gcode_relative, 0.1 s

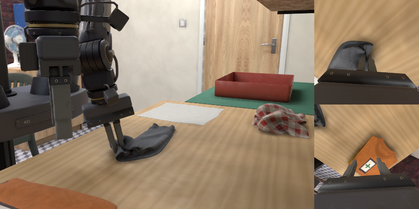R 529 -300 163, 0 0 -100, 77 -64 0, 60. L 445 -41 22, 16 16 -97, -70 -68 -22, 8. Base. Camera 831 -594 281, -44 87 -22, 89 45 0

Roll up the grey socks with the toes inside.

T1 G91 G1 X-0.1 Y-0.4 Z-0.1
T2 G91 G1 X2.0 Y3.0 Z9.7 A-3.9 B3.7 C1.4 S1.5
